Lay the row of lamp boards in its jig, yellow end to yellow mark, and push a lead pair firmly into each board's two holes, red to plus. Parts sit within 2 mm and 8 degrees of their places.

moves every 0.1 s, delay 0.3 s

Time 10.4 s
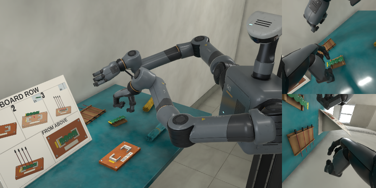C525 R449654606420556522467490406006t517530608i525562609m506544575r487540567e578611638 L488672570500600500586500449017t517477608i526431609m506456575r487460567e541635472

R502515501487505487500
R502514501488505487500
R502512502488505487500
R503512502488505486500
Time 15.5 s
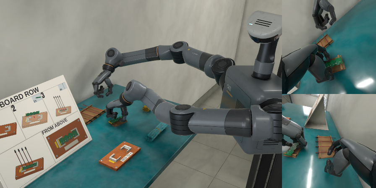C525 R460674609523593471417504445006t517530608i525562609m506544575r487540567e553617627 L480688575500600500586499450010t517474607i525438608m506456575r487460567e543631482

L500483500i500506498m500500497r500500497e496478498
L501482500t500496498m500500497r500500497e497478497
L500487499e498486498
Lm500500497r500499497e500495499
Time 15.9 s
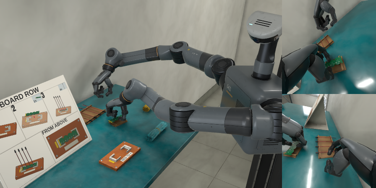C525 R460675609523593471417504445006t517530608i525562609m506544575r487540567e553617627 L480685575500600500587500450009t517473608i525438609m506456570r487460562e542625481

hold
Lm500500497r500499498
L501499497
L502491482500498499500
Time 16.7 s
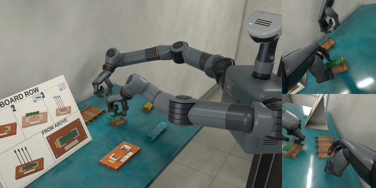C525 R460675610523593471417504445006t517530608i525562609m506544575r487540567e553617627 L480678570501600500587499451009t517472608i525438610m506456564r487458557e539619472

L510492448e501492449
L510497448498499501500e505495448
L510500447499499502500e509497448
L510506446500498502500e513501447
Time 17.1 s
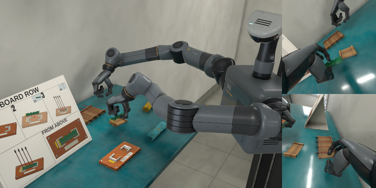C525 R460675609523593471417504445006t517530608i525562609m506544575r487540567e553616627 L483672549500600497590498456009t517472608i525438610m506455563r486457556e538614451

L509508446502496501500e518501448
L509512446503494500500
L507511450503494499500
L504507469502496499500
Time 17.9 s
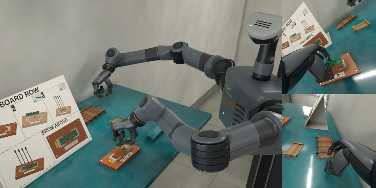C525 R460674609523593471417504445006t517530608i525562609m506544575r487540567e553617627 L491676510497600502594503465009t517472608i525438610m506455563r486457556e551616417

L495519498
L495522498
L495518499
L498510500501499501500
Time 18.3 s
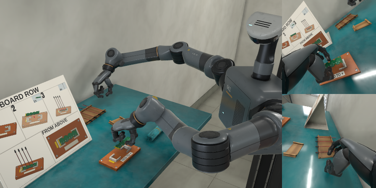C525 R460674609523593471417504445006t517530608i525562609m506544575r487540567e553617627 L490679510498600501594503465009t517472608i525438610m506455563r486457556e551619418

L500503500
hold
hold
L500502499t500497499i499507496
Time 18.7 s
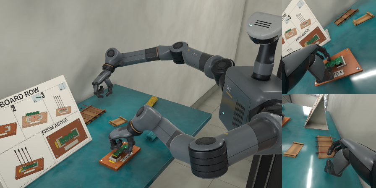C525 R460675609523593471417504445006t517530608i525562609m506544575r487540567e553617627 L489685510497600502594503465009t517472608i525438610m506455563r486457556e551622418

L500504499e500498500
L500506499
L500505500
hold
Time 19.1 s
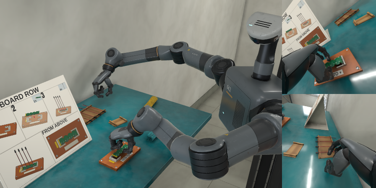C525 R460674609523593471417504445006t517530608i525562609m506544575r487540567e553617627 L489686509497600502594504466010t517473608i525438609m506455563r486457556e551622418

hold
hold
Lt500498499i500503498
Lt500501500i500501500
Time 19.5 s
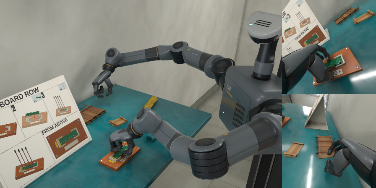C525 R460675609523593471417504445006t517530608i525562609m506544575r487540567e553617627 L489687509497600502594504466010t517473608i525438609m506455563r486457556e551622418

Li500499500
Lt500502500i500498500
L500500500t500503500i500497500
Lt500505500i500494500m500501502r500501502
Lt500507501i501492500m500501507r500501505
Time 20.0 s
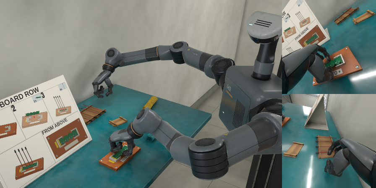C525 R460675609523593471417504445006t517530608i525562609m506544575r487540567e553617627 L489688509497600502594503466010t517473608i525438609m506455563r486457556e551622418

Lt501504500m500502507r500502506
Lm500501507r500502506
Lt500499499m500500505r500501505
L502494499m500499504
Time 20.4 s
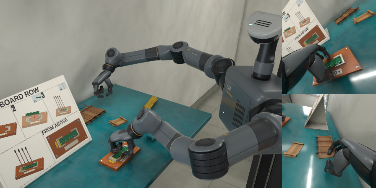C525 R460674609523593471417504445006t517530608i525562609m506544575r487540567e553617627 L489688509497600502594504466018t517479608i526431609m506456566r487458559e551623418

L506484497r500500502
L511475495r500500501
L516471493
L515476494
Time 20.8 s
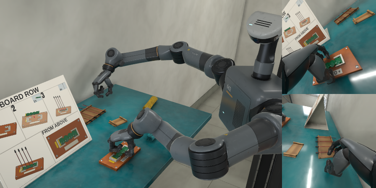C525 R460675609523593471417504445006t517530608i525562609m506544575r487540567e553617627 L489686509497600502594504466021t517480608i526428609m506456574r487460566e551621417

L508488497
hold
hold
hold
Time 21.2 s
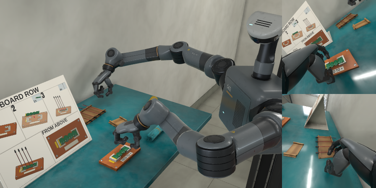C525 R460674609523593471417504445006t517530608i525562609m506544575r487540567e553617627 L495675507496600502594504466021t517480607i526428609m506456574r487460566e554616413

R496507490503500504500
R491515479507500508500
R490519476508500509500
R491518478508500509500
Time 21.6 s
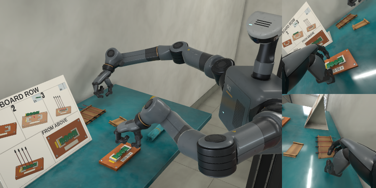C525 R460675609523593472416504445006t517530608i525562609m506544575r487540567e553617627 L495676507497600502594504466021t517480607i526428609m506456574r487460566e554616413

R493516482506500507500
R495514487504500505500
R497512493502500503500
R499510497
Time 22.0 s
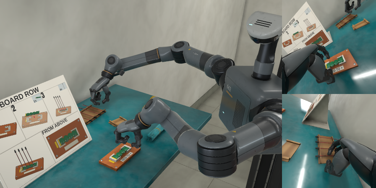C525 R455683600510598482416499445006t517530608i525562609m506544575r487540567e554617628 L495676507497600502594504466021t517480607i526428609m506456574r487460566e554616413

hold
hold
hold
R500500500
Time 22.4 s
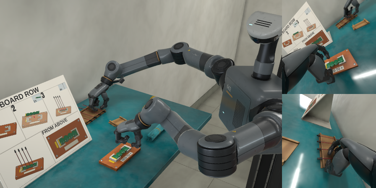C525 R454688597507599485416498445006t517530608i525562609m506544575r487540567e554619627 L495676507497600502594504466021t517480607i526428609m506456574r487460566e554616413

hold
R499500500
R499500500t500504500i500497500
Rt500506500i500495500
Ri500495500
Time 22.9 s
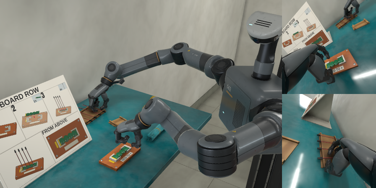C525 R454688597507599485416497446006t517530608i525562609m506544575r487540567e554619627 L495676507497600502594504466021t517480607i526428609m506456574r487460566e554616413

Ri500494500
Rt500503500i500494500
Ri500494500
Rt500504500
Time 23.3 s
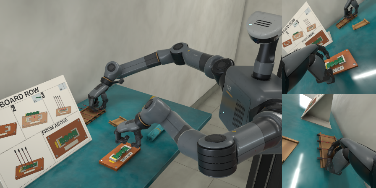C525 R454688597507599485416497446000t517536608i525556609m506544575r487540567e553619627 L495676507497600502594504466021t517480607i526428609m506456574r487460566e554616413

Rt500500499i500499499
Rt501502498i500497498m500500499r500500499
Rt501503498i500496497m500500497r500500497
hold
R501497499m500500497r500500497
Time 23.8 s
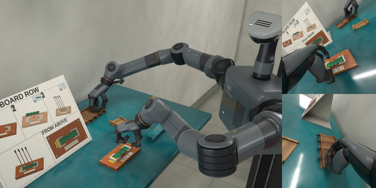C525 R454688597507599485416497446000t517538608i524552609m506544575r487540567e553619627 L495675507497600502594504466021t517480607i526428609m506456574r487460566e554616413

R501494499m500500497r500500497
R501495500m500500497r500500497
R501498500i500497499m500500497r500500497
hold
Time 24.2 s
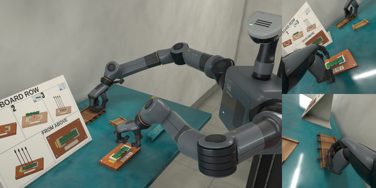C525 R454687597507599485416497445000t518539607i524550608m506544572r487540564e554618627 L495676507497600502594504466021t517480607i526428609m506456574r487460566e554616413

Rt500503499m500500497r500501499
R501500499
R506500496i500496498r500501499
R512500493
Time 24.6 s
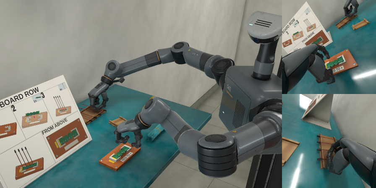C525 R454686597507599485416497446000t517539607i524550609m506544568r487540560e554618628 L495675507497600502594504466021t517480607i526428609m506456574r487460566e554616413

R515499492500500501500t501504499
R515499493
R514501493501500501500
R512502494502500502500i500496497
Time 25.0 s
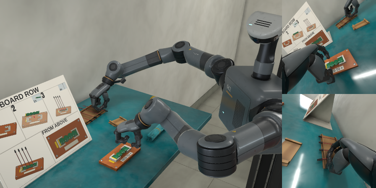C525 R458686595507599485416497446000t517539607i524549609m506544566r487542559e557616630 L495676507497600502594504466021t517480607i526428609m506456574r487460566e554616413

R510502494502500504500
R509503495502501505500
R508503496502501505500
R507503496503501505500
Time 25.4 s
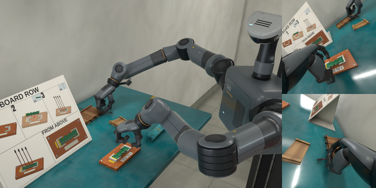C525 R463687592504599487416496446000t517539608i524549609m506544566r487542559e562613632 L495676507497600502594504466021t517480607i526428609m506456574r487460566e554616413

R505502498t500501499i500500498m500500502r500500502
R502501499t500496499i501507499m500500506r500499505
Rt500492501i501512500m500500506r500498507
Rt500491501i501511501m500500506r500499505
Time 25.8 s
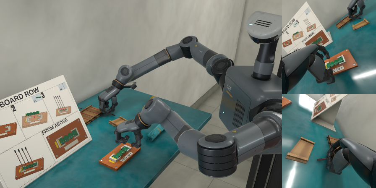C525 R466688591496599490416492447000t517539608i524549609m506544566r487542559e566611634 L495675507497600502594504466021t517480607i526428609m506456574r487460566e554616413

Rm500500504r500500503
Rt500498500
hold
R500498500
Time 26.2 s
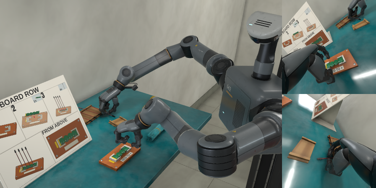C525 R466688591496599490416492447002t517533608i525560609m506544573r487540565e566611634 L495676507497600502594504466021t517480607i526428609m506456574r487460566e554616413

R500490500
R500483500
R500486500
hold
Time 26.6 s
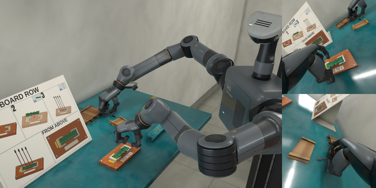C525 R466687591496599491416492447006t517531608i525562609m506544575r487540566e566610634 L495676507497600502594504466021t517480607i526428609m506456574r487460566e554616413

hold
hold
hold
R486500499499500498500
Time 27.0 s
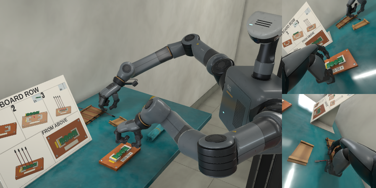C525 R466683591496599491416492447006t517531608i525562609m506544575r487540566e567609634 L495676507497600502594504466021t517480607i526428609m506456574r487460566e554616413

R471501498497499495500
R465503497497499494500
R469504498498500495500
R478504498498500497500
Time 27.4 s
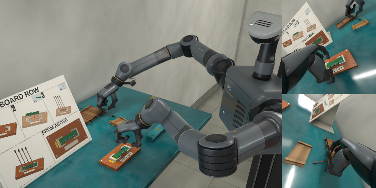C525 R463683590498599489416493447006t517531608i525562609m506544575r487540566e565610633 L495675507497600502594504465021t517480607i526428609m506456574r487460566e554616413

R486506499499500498500 L501499500
R492508500
R496508500
R500505500
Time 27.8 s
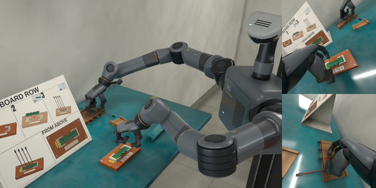C525 R451685589506599485416497446006t517531608i525562609m506544575r487540566e552617626 L495676506497600502594504466021t517480607i526428609m506456574r487460566e554616413

hold
R501500500
hold
hold
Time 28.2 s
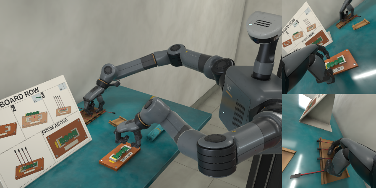C525 R450688589506599486416497446006t517531608i525562609m506544575r487540566e550620624 L495675507497600502594504466021t517480607i526428609m506456574r487460566e554616413

hold
R500500500t500506500i500495500
hold
Ri500495500
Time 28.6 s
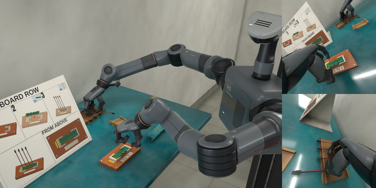C525 R450688589506599486416497446006t517531608i525562609m506544575r487540566e550620624 L495675507497600502594504466021t517480607i526428609m506456574r487460566e554616413

Rt500503500i499495500
Rt500502500i500495500
Rt500503500i500495500
Rt500504500i500496500
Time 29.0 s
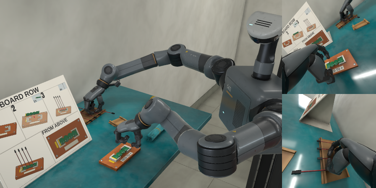C525 R450688589506599486416497446000t517536608i525557609m506544575r487540566e550620624 L495675507497600502594504466021t517480607i526428609m506456574r487460566e554616413

Rt500500499i500499499
Rt501502498i500497498m500500499r500500499
Rt501503497i500496497m500500497r500500497
R501498500t501503498i500497498
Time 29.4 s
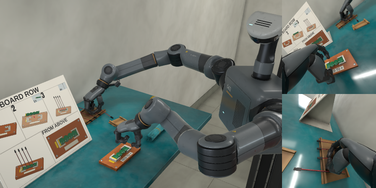C525 R450688589506599486416497446000t517538608i524552610m506544575r487540566e550620624 L495675507497600502594504466021t517480607i526428609m506456574r487460566e554616413

R501495499t501503499i500497498m500500497r500500497
R506494497m500500497r500500497
R513496493m500500497r500500497
R517499491m500500497
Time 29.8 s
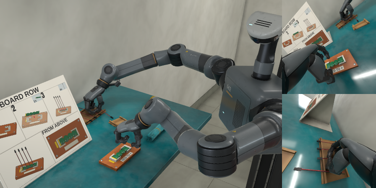C525 R450687589506599486416497446000t517539607i524551608m506544572r487540563e550619624 L495675507497600502594504466021t517480607i526428609m506456574r487460566e554616413

R518501491500500501500m500500497r500501498
R516502492501500502500
R514503493502500504500
R512503493502500505500
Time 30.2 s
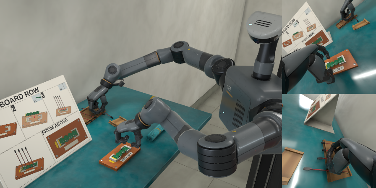C525 R455686586506599486416497446000t517540607i524551608m506544568r487540560e553617627 L495675507497600502594504466021t517480607i526428609m506456574r487460566e554616413

R511504494503500506500
R508503496502501505500t500501499i500499499
Rt500500499i500499500
R501500500500500500500t500499500i500501500
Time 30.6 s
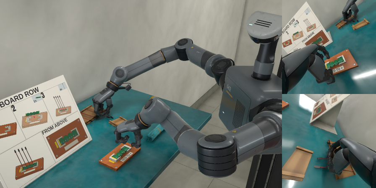C525 R462688583498599490416492447000t517539607i524551608m506544567r487541559e560613631 L495675507497600502594504466021t517480607i526428609m506456574r487460566e554616413

Rt500498500i500502500
Rt500497500i500503500
Rt500494501i501507500m500500502r500500502
Rt500493501i501509501m500500505r500499504
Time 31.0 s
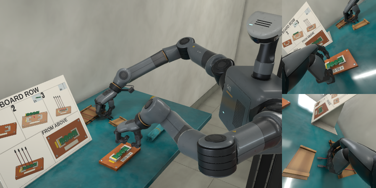C525 R463688583496599490416491447000t517538607i524552608m506544567r487541559e561613631 L495675507497600502594504466021t517480607i526428609m506456574r487460566e554616413

Rt500495501m500500506r500499505
Rm500500505r500499504
Rr500500503
Rm500500502r500500502
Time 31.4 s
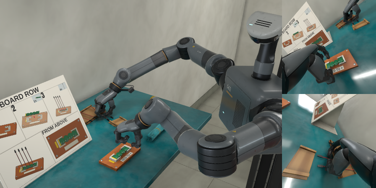C525 R463688583496599490416491447004t517532607i525561609m506544571r487540563e561613631 L495675507497600502594504466021t517480607i526428609m506456574r487460566e554616413

hold
R500495499
R500486499
R500483500
hold
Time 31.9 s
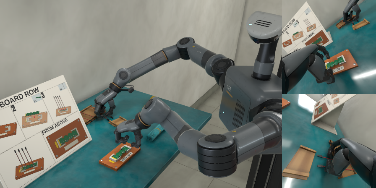C525 R463687583496599490416491447005t517531608i525562609m506544575r487540566e561612631 L495675507497600502594504466021t517480607i526428609m506456574r487460566e554616413

hold
hold
R500500500
R492500499499500499500
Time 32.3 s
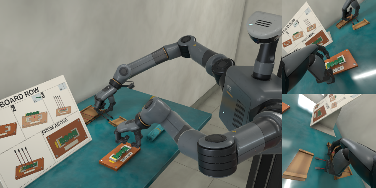C525 R463683583496599490416491447005t517531608i525562609m506544575r487540566e562610632 L495675507497600502594504466021t517480607i526428609m506456574r487460566e554616413

R478500499498500496500
R468502499498499495500
R467503498498499495500e470513482
R474504498498500495500e473511483
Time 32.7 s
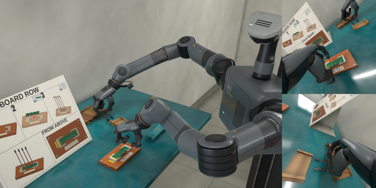C525 R459683582499599489416493447005t517531608i525562609m506544575r487540566e558613630 L495675507497600502594504466021t517480607i526428609m506456574r487460566e554616413

R482505498498500497500e481510485
R490508499
R495508500500500500500
R499507501
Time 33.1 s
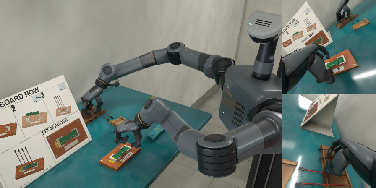C525 R447685581506599485416497446005t517531608i525562609m506544575r487540566e547618622 L495676507497600502594504466021t517480607i526428609m506456574r487460566e554616413

hold
R500501500
hold
hold
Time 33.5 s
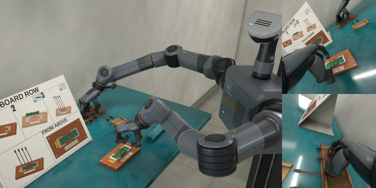C525 R446688581506599485416497446005t517531608i525562609m506544575r487540566e545620620 L495676507497600502594504466021t517480607i526428609m506456574r487460566e554616413

Rt500505500i499494500
hold
Ri499494500
Rt500503500i499494500
Rt500503500i499494500
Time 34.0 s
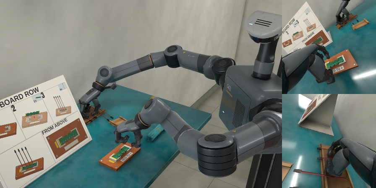C525 R446688581506599485416497446000t517534608i525557610m506544575r487540566e545620620 L495675507497600502594504466021t517480607i526428609m506456574r487460566e554616413

Rt500503500i500496499
R501498500t500499500i500499499
R501495499t501501498i500497498m500500499
R506494497t501503498i500496498m500500497r500500497
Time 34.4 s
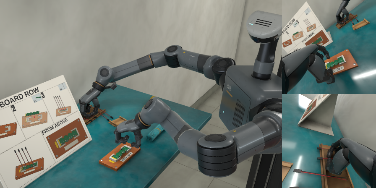C525 R446688581506599485416497446000t517537608i524551610m506544575r487540566e545620620 L495675507497600502594504466021t517480607i526428609m506456574r487460566e554616413

R513496493t501504498i500496498
R517498491m500500497r500500497
R517500490500500501500t501504499i500496498m500500497r500500497
R515501491501500503500m500500497r500500497
